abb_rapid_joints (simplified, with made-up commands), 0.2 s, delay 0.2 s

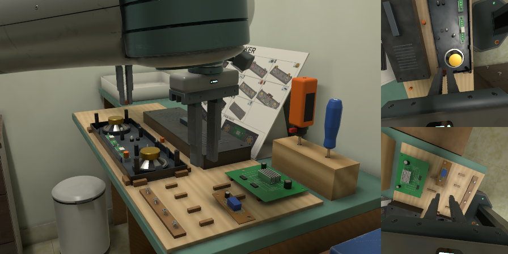R joints 107 67 -106 123 -84 86 142, 482 -362 897, 0 1 -100, -100 -5 0, 30. L joints 95 35 -90 113 94 -91 -20, 547 135 902, 1 0 -100, -99 14 -1, 12. Torso joints 610. Base. Camera 97 -878 1167, 54 78 -31, 82 -57 -1
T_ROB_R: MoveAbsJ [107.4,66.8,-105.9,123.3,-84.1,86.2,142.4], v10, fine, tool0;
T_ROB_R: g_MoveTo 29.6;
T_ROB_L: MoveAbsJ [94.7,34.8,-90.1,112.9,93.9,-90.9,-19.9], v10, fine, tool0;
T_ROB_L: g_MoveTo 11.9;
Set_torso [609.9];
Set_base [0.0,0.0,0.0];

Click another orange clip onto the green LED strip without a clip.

T_ROB_R: MoveAbsJ [106.1,72.1,-108.4,116.4,-87.3,85.2,142.1], v200, fine, tool0;
T_ROB_L: MoveAbsJ [93.7,27.5,-91.0,124.1,93.2,-88.8,-1.7], v300, fine, tool0;
T_ROB_L: g_MoveTo 0.0;
